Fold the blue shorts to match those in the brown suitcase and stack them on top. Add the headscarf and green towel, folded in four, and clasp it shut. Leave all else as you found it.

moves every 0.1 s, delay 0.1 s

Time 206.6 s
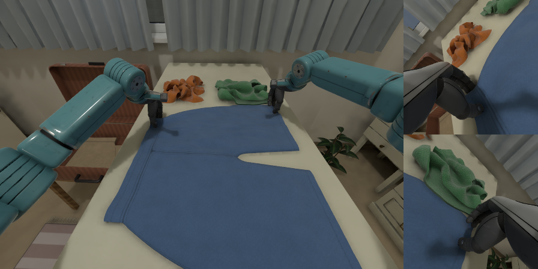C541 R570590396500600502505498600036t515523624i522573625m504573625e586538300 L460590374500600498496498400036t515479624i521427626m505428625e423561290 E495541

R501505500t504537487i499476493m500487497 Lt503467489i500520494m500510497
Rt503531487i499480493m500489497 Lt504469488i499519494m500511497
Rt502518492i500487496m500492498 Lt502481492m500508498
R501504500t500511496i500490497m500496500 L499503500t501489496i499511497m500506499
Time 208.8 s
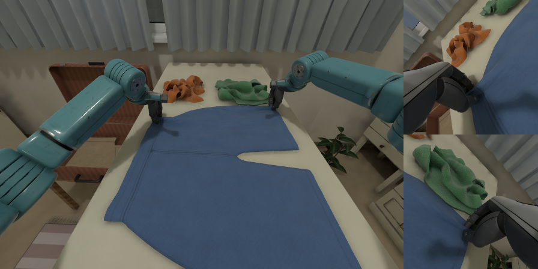C541 R570590396500600502505498600001t516541622i521556624m504558623e587538300 L460590374500600498496498400002t516458621i520440624m504441624e422561290 E495541

L499505501m500508497
R501505500t502522490i499484493m500494498 Lt502480491
R501506500t502519492i499485494m501495499 Lt502481492i499514495
Rt502516493i500487495m501496499 Lt502483493m500506498
Rt502512495i501489496m500497499 Lt501484494i499512496
Rt502519492i500485494m500495498 Lt503475488i499519492m501509496
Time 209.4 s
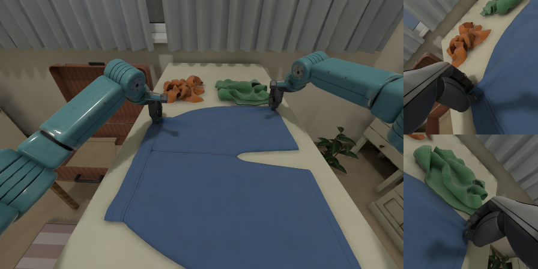C541 R570590396500600502504498600000t516542622i521557624m505556623e587538300 L460590374500600499496499400002t516458622i521441624m504441625e422561290 E495541

Rt502521491i499484494 Lt504472485i499521491m501511495
Rt503528485i498479490m500492496 Lt504470483i500523489m501512494
Rt504530484i498477489m500491496
Rt504531483 L499505500t505470483
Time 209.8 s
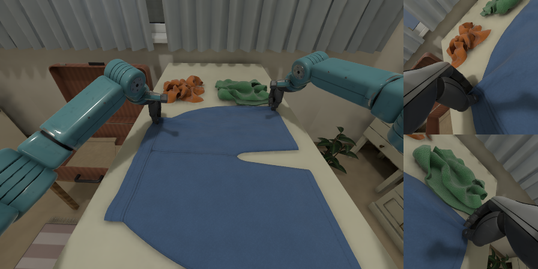C541 R570590396500600502505498600000t517542622i523556624m504555623e587538300 L460590374500600499496499400001t515458622i517440624m505442624e422561290 E495541

Ri496477489m501491496
R501506500t503532482 Lt504470483i503524490
R501506500i497476488m501491496
hold
Ri498475488 Lt505469483i503524489
hold
Rt504533482m501491496 Lm500512495
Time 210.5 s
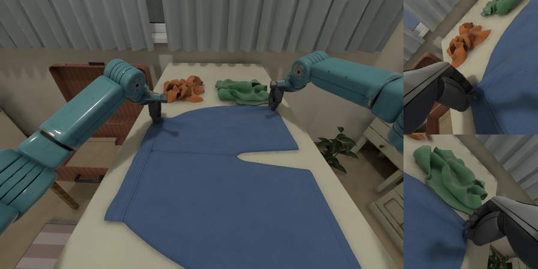C541 R570590396499600502504498600000t516542622i521556625m504553623e587538300 L460590374500600499496499400001t516458622i517440625m505442624e422561290 E495541

hold
R501502499499500499500i499474487 L500503500500500500500
R501495498m501491495 L500497499501501501500i500525489
R501489498500500499500t504534481 L500492498503501501500t504468482
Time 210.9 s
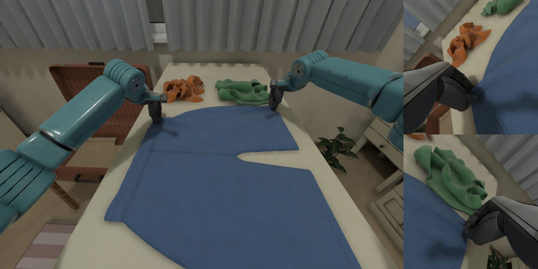C541 R570589395500600502504498600000t516542623i521556625m504553624e587538300 L460590374500600499496499400001t517458622i519440625m504443625e422561290 E495541

R501484497502500499500m500490495 L500488497504500500500m500512494
R500483495503500500500 L500489497504500500500
R500484492503500500500i498473486 L500492497503500500500
R500485491503500500500 L500493496503500500500
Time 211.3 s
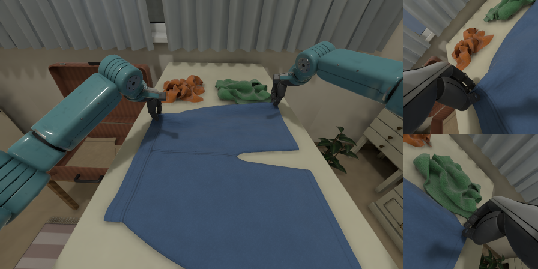C541 R570583394501600505504495600000t517542623i521556626m504552623e591535298 L460585373499600505496505400001t519458623i523441625m504444624e420561289 E495541

R500485491503500500500 L500493495503500500500t501467481
R500485492503500500500 L500494495503500500500i496525488
R500485491503500500500 L500494496503500499500
R499485491503500500500 L499494496504500499500
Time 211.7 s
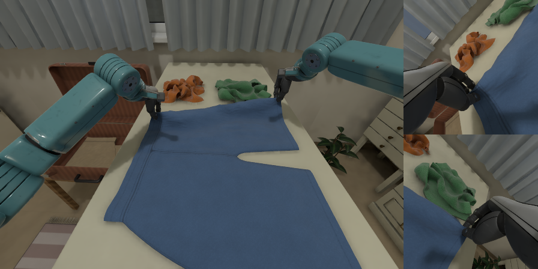C541 R570576390501600509504490599000t517542623i522556626m504551623e597531294 L460582371500600509496509401000t519458623i523441625m503444624e417562288 E495541

R499486490503500500500e511489491 L500494496504501500500
R499487489503500500500e511490491 L500495496503501500500
R500488488503500500500 L499495496502500500500
R500488488 L500495496502500500500
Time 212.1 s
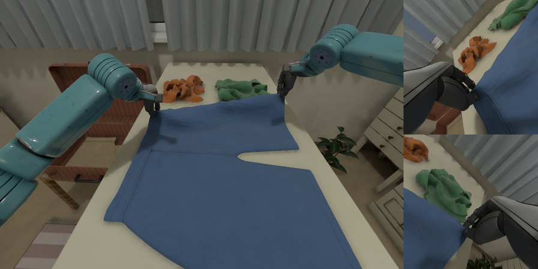C541 R570569385501599515504485599000t517542623i522556626m504551623e604527289 L459579369500599515495515401000t519458623i523441625m503444624e414563286 E495541

R499488487502500500500 L500496497502500500500
R499489487502500500500 L500496497503500500500
R499488487503499500500 L500496496503500500500
R500488487 L499496496503500500500
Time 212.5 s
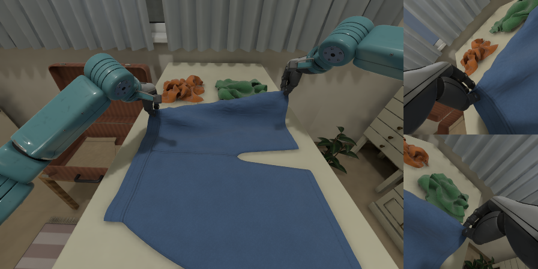C541 R570564380501598519504481598000t517543623i522556626m504551623e608525285 L460578368500598519495519402000t519458623i523441625m503444624e412564286 E495541

R500489487502500500500 L499495497
R499489487503500500500 L500495497502500499500
R499489487 L500496496503500499500
R499488487502500500500 L500496496503500500500
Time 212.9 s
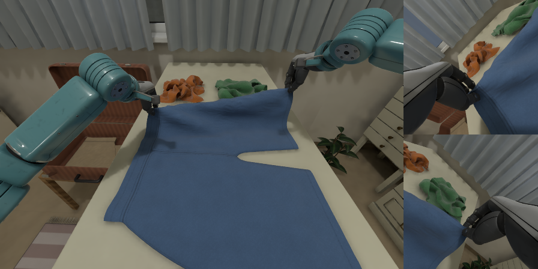C541 R570560375501598522504478597000t517543623i522556626m504551623e611525282 L459576366501598522496522403000t519458623i523441625m503444624e411564285 E495541

R499488487503500500500 L500496496502500500500
R500491490 L500497497502500500500
R500495495
hold
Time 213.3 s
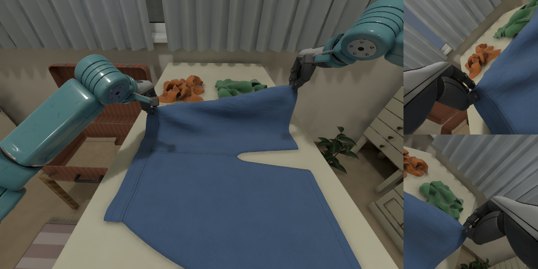C541 R569555370501597525504475597000t517543623i522556626m504551623e615524279 L459574365501597526496526403000t519458623i523440625m503444624e410565284 E495541

hold
hold
hold
hold
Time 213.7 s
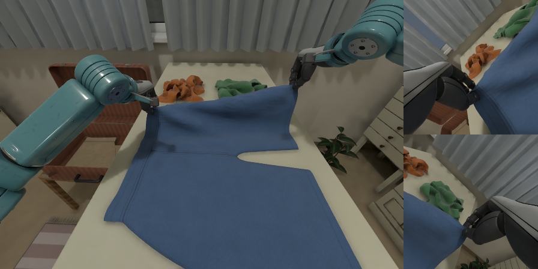C541 R569555370501597525504475597000t517543623i522556626m504551623e615524278 L459574365501597525496525403000t519458623i523440625m503444624e410565284 E495541

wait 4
R500493494502500500500 L500496497501500500500
R499486487503500500500 L499492493502500500500
R499481484503500500500 L499490491503500500500
R499481485503500500500e506493489 L499491491503500500500
